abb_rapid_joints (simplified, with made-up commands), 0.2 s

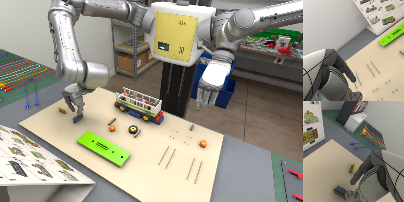R joints 97 37 -107 79 -94 97 -33, 631 -194 67, 1 -8 -100, 0 -100 8, 6, tips 16 34 134, 17 66 135, 7 47 80, -11 44 71. L joints 111 88 -106 136 -112 60 -102, 472 257 185, 0 0 -100, -100 1 0, 12, tips 15 -30 134, 16 -71 135, 7 -47 80, -11 -43 71. Torso joints 651. Base. Camera 943 293 505, -73 -35 -59, -47 88 6
T_ROB_R: MoveAbsJ [97.2,37.1,-107.1,78.6,-93.9,97.4,-32.5], v10, fine, tool0;
T_ROB_R: g_MoveTo 6.1;
T_ROB_R: Set_thumb [15.9,34.3,134.0];
T_ROB_R: Set_index [16.7,66.1,135.0];
T_ROB_R: Set_middle [6.7,47.0,80.3];
T_ROB_R: Set_ring [-10.6,43.9,70.9];
T_ROB_L: MoveAbsJ [111.4,88.4,-105.6,135.8,-112.1,59.9,-102.4], v10, fine, tool0;
T_ROB_L: g_MoveTo 12.4;
T_ROB_L: Set_thumb [15.2,-30.3,133.9];
T_ROB_L: Set_index [16.3,-71.1,135.2];
T_ROB_L: Set_middle [6.7,-46.6,79.7];
T_ROB_L: Set_ring [-10.6,-43.4,71.2];
Set_torso [650.7];
Set_base [0.0,0.0,0.0];

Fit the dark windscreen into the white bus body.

T_ROB_R: MoveAbsJ [97.0,36.9,-107.1,78.5,-94.1,97.3,-32.5], v20, fine, tool0;
T_ROB_R: g_MoveTo 6.2;
T_ROB_R: Set_thumb [15.7,34.8,133.5];
T_ROB_R: Set_index [16.0,66.8,135.1];
T_ROB_R: Set_middle [6.5,47.0,80.1];
T_ROB_R: Set_ring [-10.7,43.9,71.2];
T_ROB_L: Set_thumb [14.6,-30.5,134.0];
T_ROB_L: Set_index [16.0,-70.7,135.2];
T_ROB_L: Set_middle [6.6,-46.8,80.0];
T_ROB_L: Set_ring [-10.6,-43.2,70.6];
Set_base [0.1,0.0,0.0];
